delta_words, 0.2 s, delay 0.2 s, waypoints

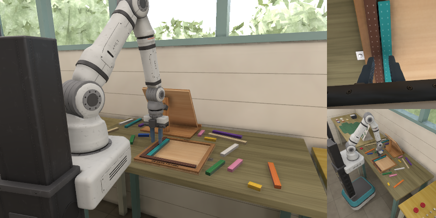R -41 391 972, 0 100 0, 91 0 -43, 28. Base. Camera 440, 0 24 97, 100 2 0

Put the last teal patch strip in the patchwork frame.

R left 70 up 18 away 44 tipaway 0 open 7 B500500500
